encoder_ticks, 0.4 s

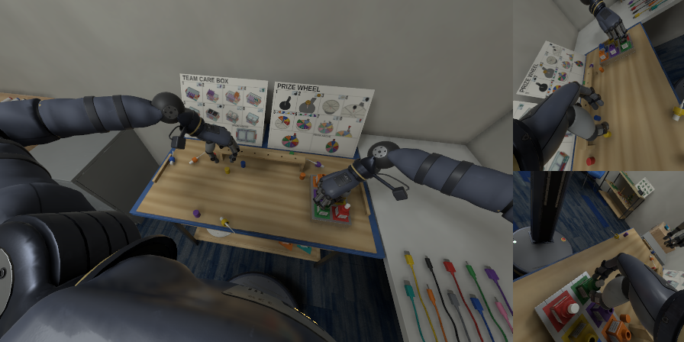R joints 87 34 -108 89 127 -64 -88, 456 -87 100, 0 0 -100, -62 78 0, 21, tips 15 28 124, 24 64 125, 6 64 125, -10 41 66, -21 39 60. L joints 119 82 -128 122 -78 45 158, 430 280 192, 0 0 -100, -58 82 0, 33, tips 15 -23 124, 24 -71 125, 7 -71 125, -10 -40 66, -21 -39 60. Torso joints 723. Base. Head 23 53. Camera 120 30 627, 56 24 -79, 39 -92 0
3034,2429,819,3061,3496,1324,1042,21,15,28,124,24,64,125,6,64,125,-10,41,66,-21,39,60,3402,2976,589,3434,1157,2557,3841,33,15,-23,124,24,-71,125,7,-71,125,-10,-40,66,-21,-39,60,723,0,0,2048,2309,2646

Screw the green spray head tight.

3117,2520,702,3235,3378,1651,1485,2,18,55,114,22,51,121,5,53,120,-10,41,61,-20,40,54,3406,2978,592,3433,1162,2563,3839,34,15,-22,124,24,-71,125,7,-70,125,-10,-40,66,-21,-39,60,719,0,0,2048,2309,2646
